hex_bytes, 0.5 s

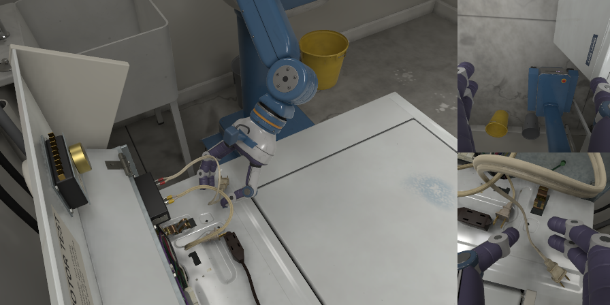R -69 573 443, -60 71 -38, -66 -16 74, 32, tips 0 -25 146, 12 24 147, -12 24 147. L 584 428 741, 0 100 0, -90 0 -44, 126, tips 0 75 145, 12 -74 147, -12 -74 147. Camera 628, -6 73 68, 100 9 0

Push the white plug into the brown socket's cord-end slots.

9076A1A0880E7487F0BDC800800800800800800800800800800800800800800800000800800800800800800800800800
